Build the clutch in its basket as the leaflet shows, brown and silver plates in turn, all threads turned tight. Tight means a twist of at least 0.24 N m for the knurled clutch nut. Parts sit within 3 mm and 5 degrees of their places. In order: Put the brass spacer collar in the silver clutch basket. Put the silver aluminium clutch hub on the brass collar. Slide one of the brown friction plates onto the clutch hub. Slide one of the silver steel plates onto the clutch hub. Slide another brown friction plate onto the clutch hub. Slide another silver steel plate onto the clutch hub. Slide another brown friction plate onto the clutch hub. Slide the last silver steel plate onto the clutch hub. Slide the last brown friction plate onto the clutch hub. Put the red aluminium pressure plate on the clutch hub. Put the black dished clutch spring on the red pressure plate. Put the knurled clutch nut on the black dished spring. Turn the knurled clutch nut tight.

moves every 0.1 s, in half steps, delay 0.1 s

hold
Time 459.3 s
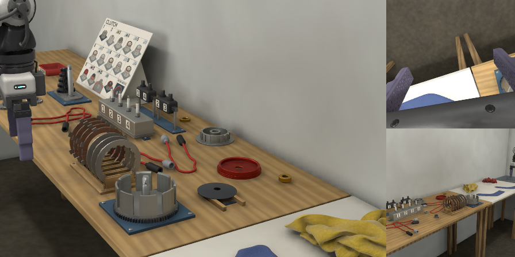C519 R428588484499600500461499592110e359554431

Re506510499
Re513526494
hold
hold
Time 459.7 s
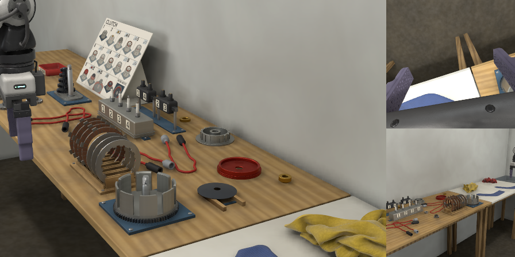C519 R428588484499600501461499592110e360557430

hold
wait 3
B502503499
B504507499
B507511498
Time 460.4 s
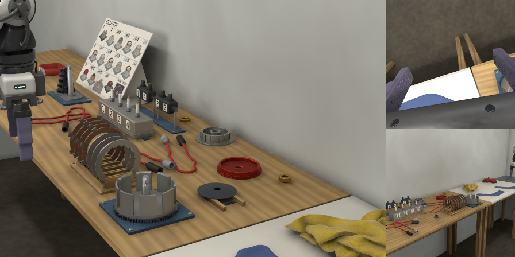C519 R428588484499600501461499592110e361557431

B509515497
B512518496
B515522495
B517526494
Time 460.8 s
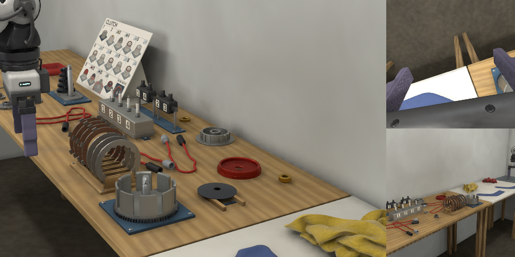C519 R429588490499600501462499593110e361557438

B519530493
B521532493
B523535493
B524538492
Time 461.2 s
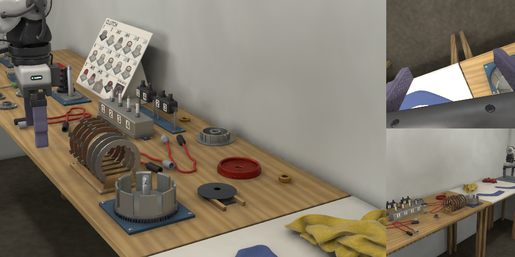C519 R431587502499600500464499593110e363557452

B526540491
B527542490
B529544490
B530546490
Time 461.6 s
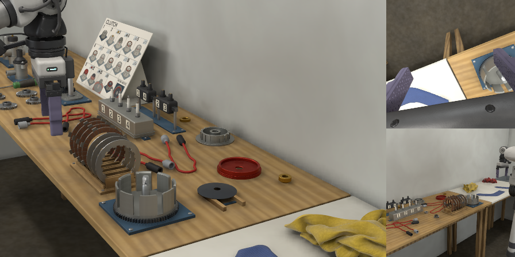C519 R435588517499600501466499594110e366557469

B530547490
B530547490
B531548490
B531548490
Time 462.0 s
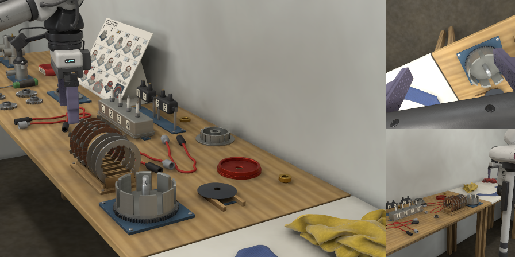C519 R440588534499600500469499595110e369557489

B531548490
B531547490
B530546490
B529544490
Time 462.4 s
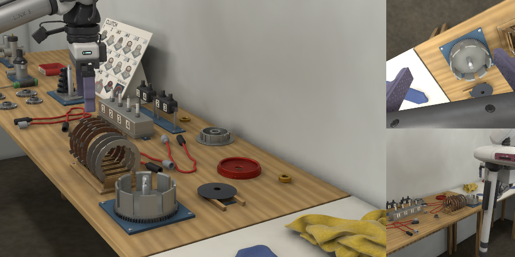C519 R446588552499600501472499596110e373557508

B528542490
B527541491
B525539491
B523536492
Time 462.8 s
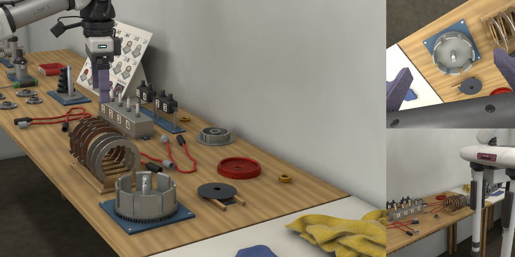C519 R451588567499600501474499597110e378557525

B521533493
B520530494
B518527494
B515524495
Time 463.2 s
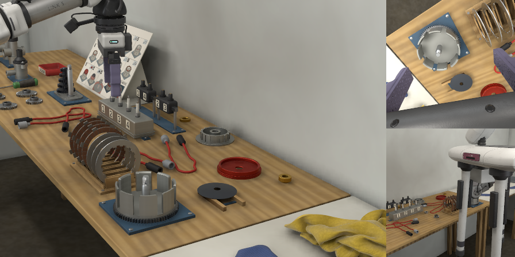C519 R455588579499600500476499597110e381557538

B512520496
B510516496
B508512497
B505508498
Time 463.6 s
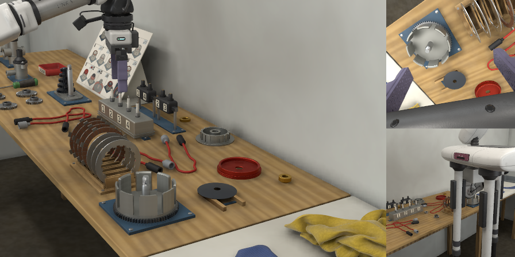C519 R458588586499600500477499597110e383557545

B503504499
hold
hold
hold
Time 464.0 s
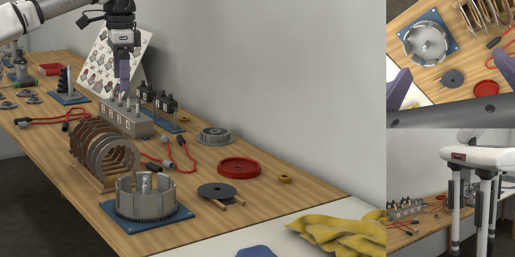C519 R458588587499600501478499597110e383557546

hold
R515510526500500500460
R533524552500500500460
R556540581500500500460
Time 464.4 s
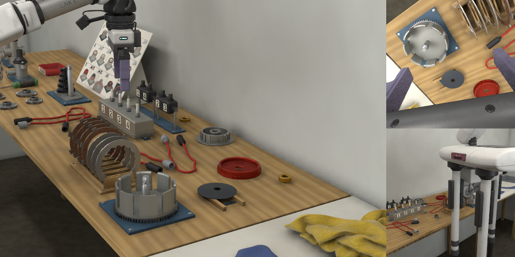C519 R460589590499600501478499597110e388557547

R568550597e591500535
R575554608500500500460e600502545
R574556610e602508552
R571556611e601516559
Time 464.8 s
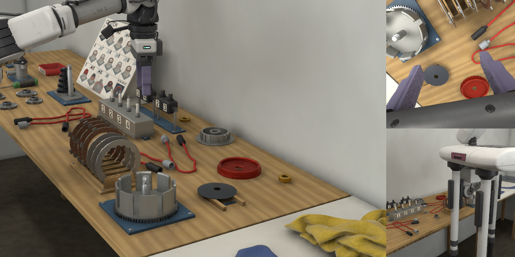C519 R474599610499600500478500598061e407558556

R571556613503500499500e598516566
R567556616e593518573
R565558617e590524580
R559558619e586528587
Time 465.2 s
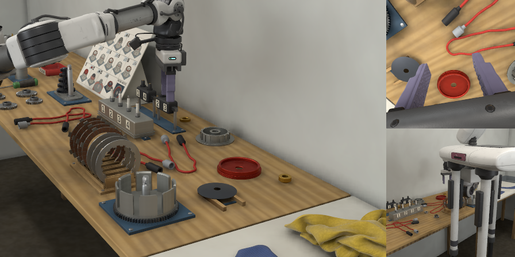C519 R487610633499600500478499598057e427561571

R556556622e579528593
R551554624501502498500e572528599
R546556625e565530604
R541556627501502498500e558532608
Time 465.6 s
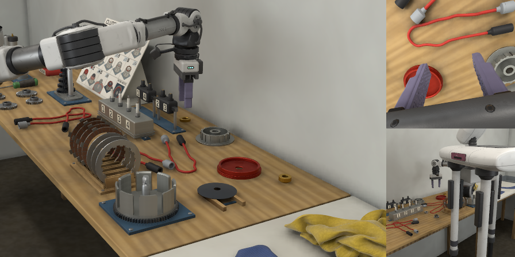C519 R498621657499600500479500598057e442567591

R535554631501504498500e549532613
R527552634e542536619
R518552635500504500500e532536623
R508550635e522536621
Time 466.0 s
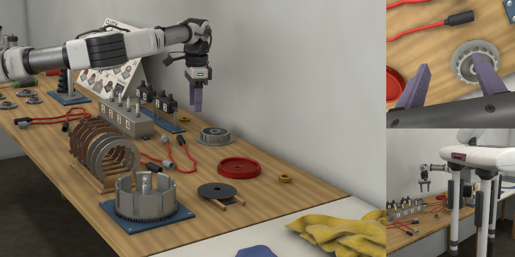C519 R504632684499600500481500598057e450574615

R499548636501504498500e513532622
R488544635501504498500e504532623
R479540636501504498500e493526623
R464538635e485524617
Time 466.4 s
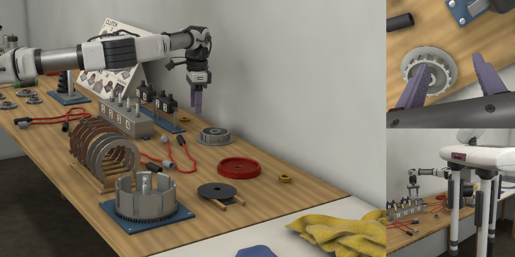C519 R503641711499600500483500599057e451580640

R459532628501502498500
R461526605500502500500
R472522579
R487512542
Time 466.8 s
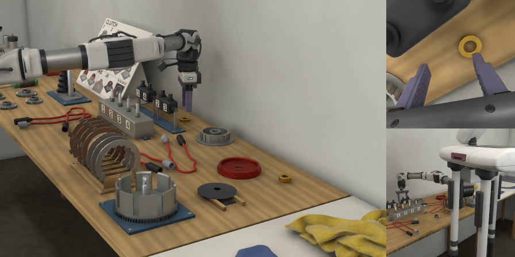C519 R496647734499600499485501599057e446585661

hold
R502500501
hold
R500500500
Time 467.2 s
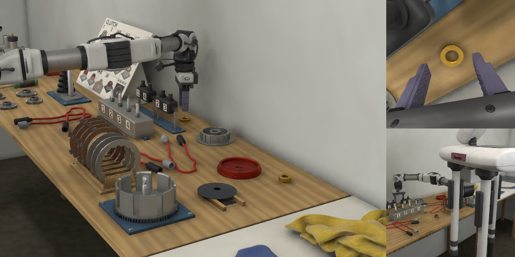C519 R495649738500600500485500599057e445586663

R504514500
R509538499
R511554500
R506552500
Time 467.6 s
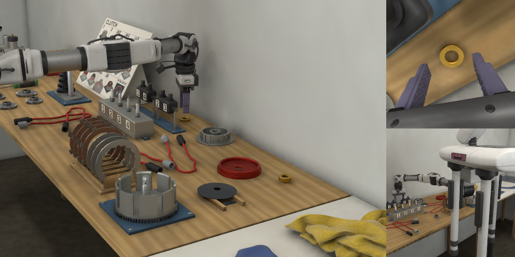C519 R495652738500600500485500599057e445588663

R502534501501500498470e499510497
R499516502
hold
R499500502
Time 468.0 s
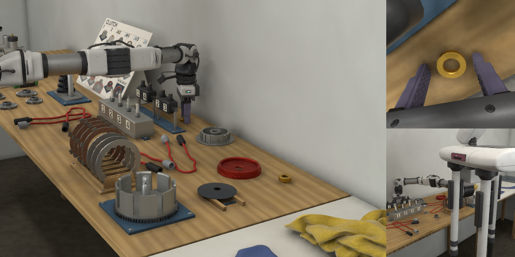C519 R496659738501600500485500599057e445591664

hold
hold
hold
hold
R499480497
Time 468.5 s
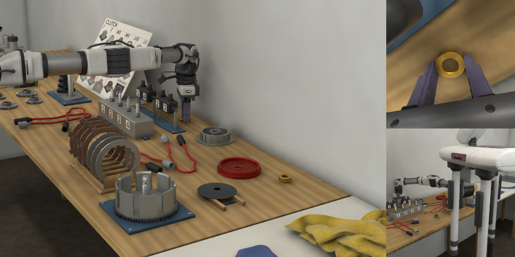C519 R496659738500600500485500599036e445591664

R501458487
R509444456500496500500
R520446420500488500500
R528452388502480501500e533466388
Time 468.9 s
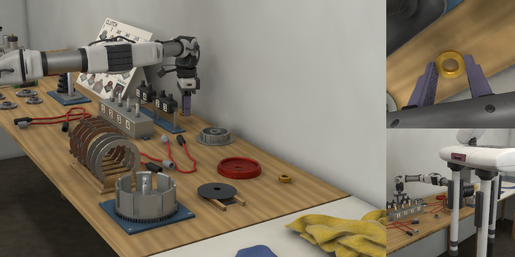C519 R498650730501600500481500598036e448586655

R533458371500474500500e524464378
R533466362500470500500e516468377
R530472359500468500500e507478377
R523474358499464502500e499486381
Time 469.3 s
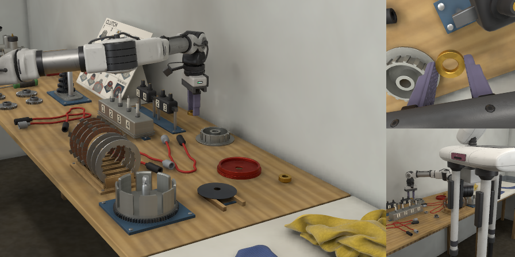C519 R504643703501600501462500593036e452579629

R519476359497462501500e487484383
R512478358498462499500e482486385
R509482357500462500500e475490386
R503482356500460500500e466488387
